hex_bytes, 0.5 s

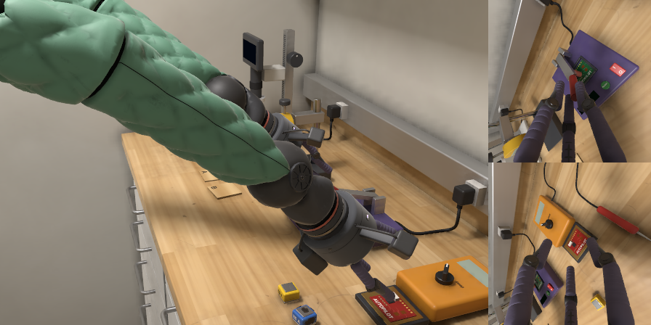R 194 429 595, 64 73 26, -7 39 -92, 58. L 140 411 864, 72 66 23, -6 38 -92, 20. Camera 539, 0 41 91, 100 0 0

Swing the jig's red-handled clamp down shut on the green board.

8007FF8008008008006E26DE8A18A97DD7CE7F9A99
